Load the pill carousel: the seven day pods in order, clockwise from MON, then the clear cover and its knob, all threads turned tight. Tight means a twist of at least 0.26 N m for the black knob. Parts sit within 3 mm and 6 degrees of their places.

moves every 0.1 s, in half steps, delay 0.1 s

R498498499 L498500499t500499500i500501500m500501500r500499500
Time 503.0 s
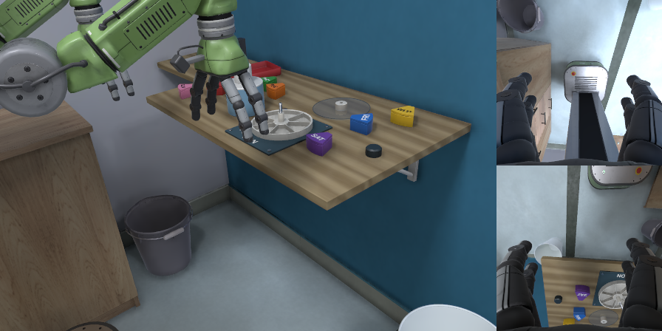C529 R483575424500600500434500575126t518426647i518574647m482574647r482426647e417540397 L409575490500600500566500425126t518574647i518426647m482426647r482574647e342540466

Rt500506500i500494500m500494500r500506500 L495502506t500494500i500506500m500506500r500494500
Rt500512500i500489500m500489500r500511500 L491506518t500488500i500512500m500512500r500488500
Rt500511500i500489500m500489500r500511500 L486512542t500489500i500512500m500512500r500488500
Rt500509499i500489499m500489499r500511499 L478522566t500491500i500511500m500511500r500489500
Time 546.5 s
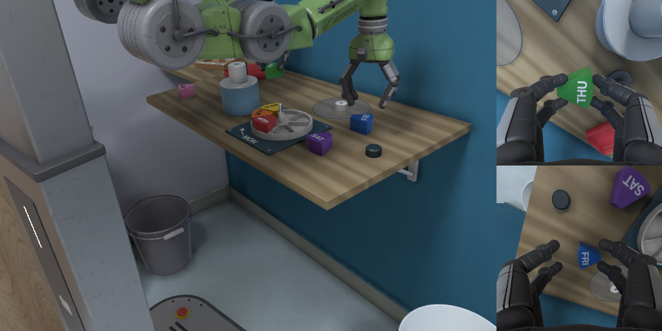C529 R560592478500600500410500544053t518466647i518535647m482535646r482466647e497539433 L509590558507600498407507535031t519524646i518476646m482476646r482524646e445550516

L511494435492600493500
L511494435493600496500
L512496434491600498500
L513496430491598498500
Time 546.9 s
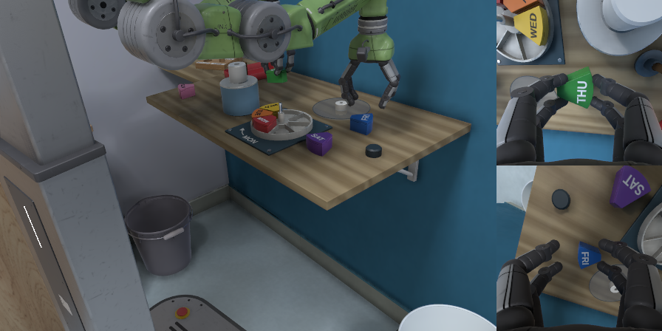C529 R560592478500600500410500544053t518466647i518535647m482535646r482466647e497539433 L512589543505599488456513589031t519524646i518476646m482476646r482524646e446549512

L514496422490596499500
L517496417492586501500
L515498415494572500500
L513504427496546502500
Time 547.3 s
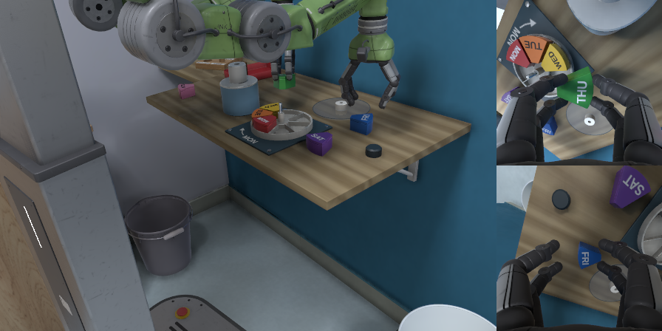C529 R560592478500600500410500544053t518466647i518535647m482535646r482466647e497539433 L516589526494598481525520595031t519524646i518476646m482476646r482524646e450543506

L509512444497522500500
L502520470498508499500
L498522493
L497512500498500499500
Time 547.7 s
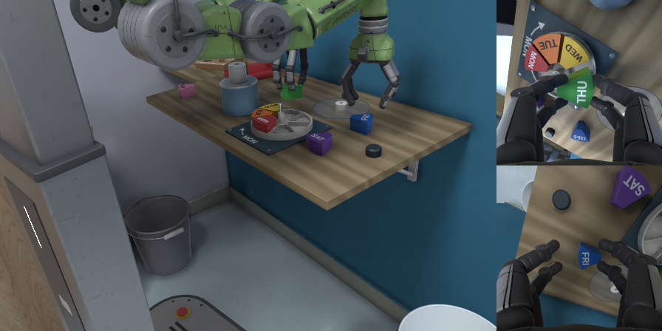C529 R560592478500600500410500544053t518466647i518535647m482535646r482466647e497539433 L518592514489598482546521586031t519524646i518476646m482476646r482524646e452543501

hold
hold
hold
L494508498
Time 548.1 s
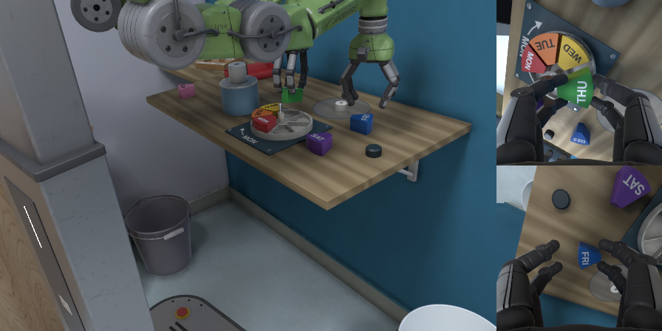C529 R560592478500600500410500544053t518466647i518535647m482535646r482466647e497539433 L518594514490598481546522586031t519524646i518476646m482476646r482524646e452544501

L493518496
L494526498
L497530500
L499524502
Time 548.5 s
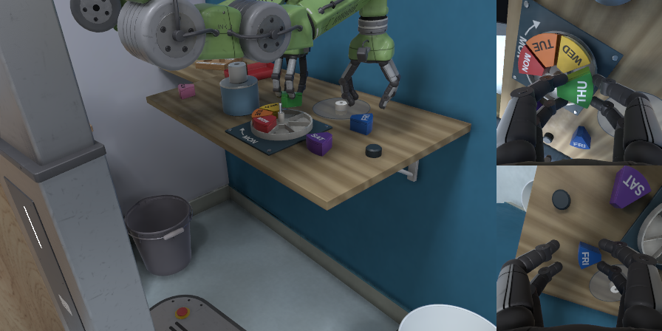C529 R560592478500600500410500544053t518466647i518535647m482535646r482466647e497539433 L517597514489598481546522586031t519524646i518476646m482476646r482524646e451546501

L499516502
L499512502
L499512504t500494498i500510497m500510497r500490497
L497508503500496500500t500498499i500504499m500504499r500497499
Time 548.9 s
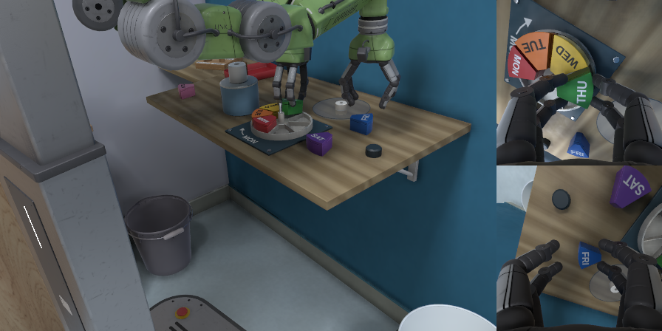C529 R560592478500600500410500544053t518466647i518535647m482535646r482466647e497539433 L518602514490598481546522586031t519524646i518476646m482476646r482523646e451548501

L493506502500492500500t500501500i500500499m500499500r500501501
L493504502500486500500t500502500i500499500m500499500r500502501
L493504502502480501500t500501500
L492502503502478501500t500501500m500500501r500502500
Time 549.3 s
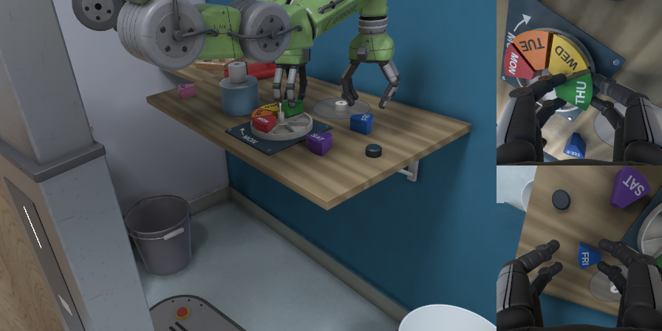C529 R560592478500600500410500544053t518466647i518535647m482535646r482466647e497539433 L518603514491598480541522589034t519525646i518474646m482473646r482524646e451549501

L492502503500478500500t500503500i500498500m500499500r500504500
L495500503500482500500t500509500i500490500m500493500r500509500
L496502502500488500500t500510500i500486499m500491499r500510500
L497502500500494500500i500486499m500492499
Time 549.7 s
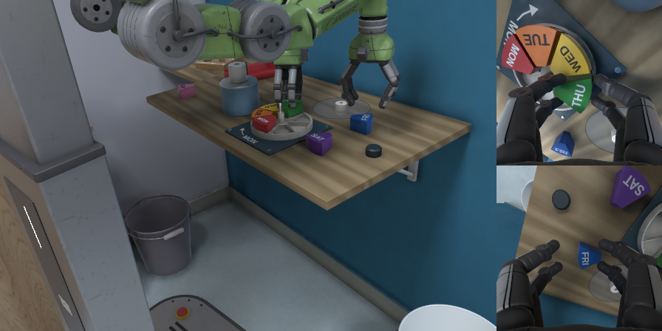C529 R560592478500600500410500544053t518466647i518535647m482535646r482466647e497539433 L517603515494598479527522594040t519529646i518473646m482468647r482528646e448551501

Li500495500m500497500
Li500500501
Lm500502501
L496498499i500502500
hold
